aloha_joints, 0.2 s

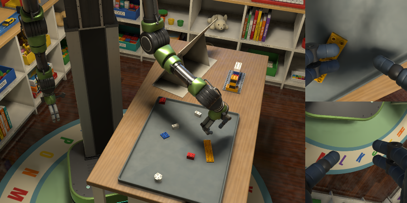R joints -11 -29 30 0 -18 0, -77 -252 627, 38 8 -92, 90 19 39, 45, tips 0 -32 145, 12 30 147, -12 30 147. L joints 27 4 74 -41 -73 -93, 411 464 846, -1 -1 -100, -23 97 -1, 41, tips 0 30 129, 12 -28 131, -12 -28 131. Torso joints 803. Base. Camera 1442 -87 1989, -73 19 -65, 24 97 1
[0.468, 0.069, 1.295, -0.709, -1.271, -1.626, 0.32, 0.000, 0.030, 0.129, 0.012, -0.028, 0.131, -0.012, -0.028, 0.131, -0.199, -0.505, 0.518, -0.005, -0.315, 0.000, 0.36, 0.000, -0.032, 0.145, 0.012, 0.030, 0.147, -0.012, 0.030, 0.147, 0.803, 0.000, 0.000, 0.000]

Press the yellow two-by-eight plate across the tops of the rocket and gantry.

[0.372, 0.090, 1.250, -0.678, -1.100, -1.795, 0.33, 0.000, 0.029, 0.129, 0.012, -0.029, 0.131, -0.012, -0.028, 0.131, -0.199, -0.505, 0.517, -0.005, -0.314, 0.000, 0.36, 0.000, -0.032, 0.145, 0.012, 0.031, 0.147, -0.012, 0.031, 0.147, 0.803, 0.000, 0.000, 0.000]
